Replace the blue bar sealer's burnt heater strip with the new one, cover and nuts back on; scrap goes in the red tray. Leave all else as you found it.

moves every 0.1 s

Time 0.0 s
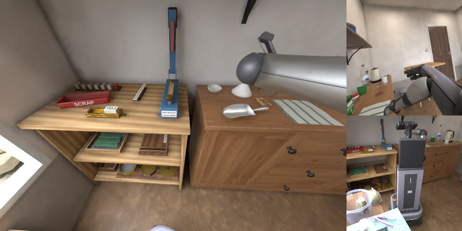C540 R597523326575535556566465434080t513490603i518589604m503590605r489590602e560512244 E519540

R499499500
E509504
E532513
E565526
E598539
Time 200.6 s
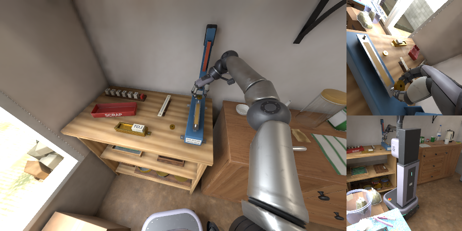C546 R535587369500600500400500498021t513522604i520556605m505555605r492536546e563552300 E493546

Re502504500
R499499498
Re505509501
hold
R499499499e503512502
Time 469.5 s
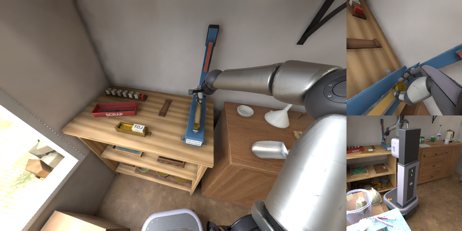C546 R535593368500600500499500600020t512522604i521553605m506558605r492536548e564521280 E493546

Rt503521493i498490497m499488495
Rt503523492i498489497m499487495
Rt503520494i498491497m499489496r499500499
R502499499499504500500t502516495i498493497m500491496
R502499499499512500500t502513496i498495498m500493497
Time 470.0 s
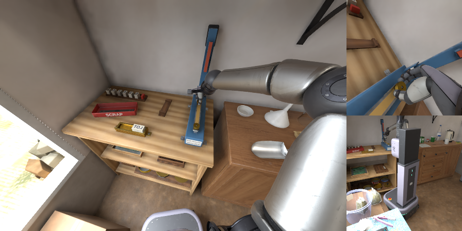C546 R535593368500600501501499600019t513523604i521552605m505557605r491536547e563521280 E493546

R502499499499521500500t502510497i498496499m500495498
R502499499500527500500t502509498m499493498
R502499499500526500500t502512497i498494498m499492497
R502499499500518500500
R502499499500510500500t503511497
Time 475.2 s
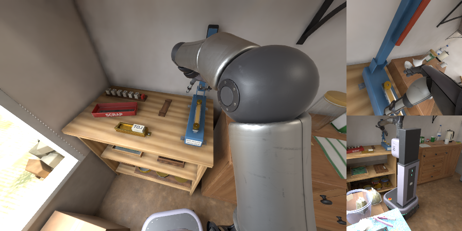C546 R530571362497598519599499517080t513490603i520589604m506589605r492534556e526516277 E493546

R495488495504508501500
hold
hold
hold
hold
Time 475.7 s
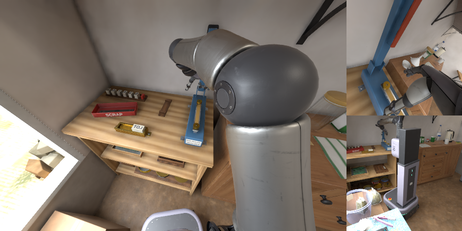C546 R529569362498598521599500512080t513490603i520589604m506589605r492534556e525515276 E493546

hold
hold
hold
hold
hold
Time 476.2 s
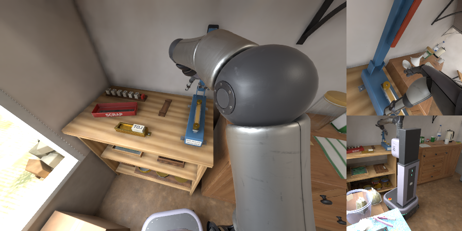C546 R529569362498598521599500512080t513490603i520589604m506589605r492534556e525515276 E493546

hold
hold
hold
hold
hold
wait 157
done
